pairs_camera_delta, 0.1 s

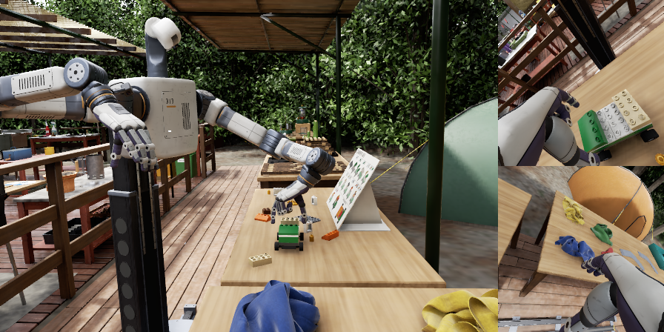R -256 -4 838, 4 99 15, 88 4 -48, 96, tips 15 -12 123, 21 106 124, 4 106 125, -13 107 122, -28 104 102. L 130 178 1250, 4 99 15, 99 -2 -11, 59, tips 13 3 123, 14 -98 125, 6 -44 68, -10 -40 59, -22 -40 54. Base. Camera 468, -4 -99 -15

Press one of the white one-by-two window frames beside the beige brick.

R: position x=+0 y=+0 z=+0 rotation rx=+0.0 ry=+0.0 rz=+0.1 | L: position x=+17 y=-17 z=+28 rotation rx=-0.3 ry=-7.4 rz=-1.1 grip=-4 thumb thumb_x=+1 thumb_y=-2 thumb_z=+1 index index_x=+1 index_y=+4 index_z=+1 middle middle_x=+0 middle_y=+0 middle_z=+5 ring ring_x=+0 ring_y=+0 ring_z=+3 little little_x=+1 little_y=+2 little_z=+3 | base forward=+0 left=+0 turn_left=+0.0
